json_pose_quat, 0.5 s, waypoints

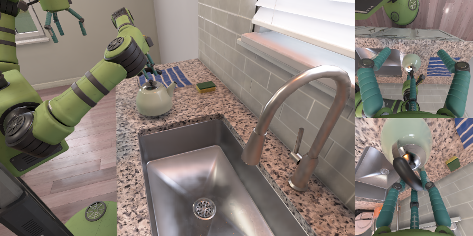R 539 -85 420, 23 -20 -95, 66 75 0, 33. L 312 67 600, 0 0 -100, 0 100 0, 102. Camera 87 -741 768, 53 60 -61, 71 -70 -7
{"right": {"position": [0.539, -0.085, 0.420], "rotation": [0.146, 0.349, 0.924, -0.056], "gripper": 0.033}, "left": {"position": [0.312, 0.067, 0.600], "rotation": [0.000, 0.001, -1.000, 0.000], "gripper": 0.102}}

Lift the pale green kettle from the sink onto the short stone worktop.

{"right": {"position": [0.542, -0.053, 0.400], "rotation": [0.148, 0.347, 0.924, -0.056], "gripper": 0.024}, "left": {"position": [0.311, 0.067, 0.601]}}
